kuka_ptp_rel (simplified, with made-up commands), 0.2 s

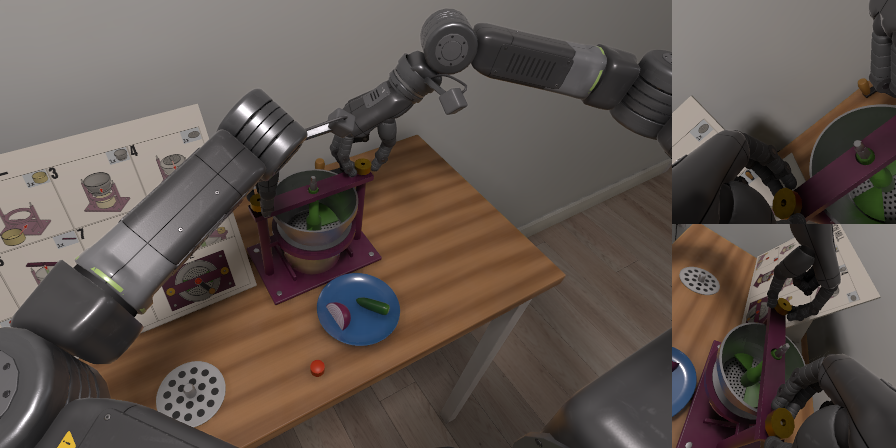R joints 90 28 -79 85 94 -63 -14, 533 -18 186, 0 0 -100, 35 94 0, 21, tips 15 29 124, 24 66 125, 6 65 125, -10 41 63, -21 39 57. L joints 89 44 -79 107 58 -80 60, 535 160 187, 0 0 -100, -100 5 0, 22, tips 16 -27 124, 23 -64 124, 6 -64 125, -10 -41 64, -21 -39 59. Torso joints 270. Base. Camera 73 301 666, 57 -34 -75, -48 -87 2

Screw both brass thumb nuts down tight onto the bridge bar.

R: PTP_REL {A1 2.04, A2 0.36, A3 -2.72, A4 6.46, A5 -14.20, A6 -1.18, A7 28.27}
R: GRIP(6.3)
R: SET_thumb({thumb_x -0.2, thumb_y 3.2, thumb_z -1.1})
R: SET_index({index_x -0.5, index_y -2.2, index_z -0.4})
R: SET_middle({middle_x 0.0, middle_y -2.1, middle_z -0.8})
R: SET_ring({ring_x 0.1, ring_y -0.1, ring_z -2.7})
R: SET_little({little_x 0.4, little_y 0.1, little_z -1.1})
L: PTP_REL {A1 0.85, A2 2.52, A3 -0.63, A4 -3.68, A5 11.80, A6 9.77, A7 -23.75}
L: GRIP(5.7)
L: SET_thumb({thumb_x 0.6, thumb_y -5.1, thumb_z -1.3})
L: SET_index({index_x -0.5, index_y 3.7, index_z -0.5})
L: SET_middle({middle_x 0.2, middle_y 2.6, middle_z -0.7})
L: SET_ring({ring_x 0.0, ring_y 0.0, ring_z -1.6})
L: SET_little({little_x 0.4, little_y 0.5, little_z -2.1})
SET_torso({t1 -1.4})
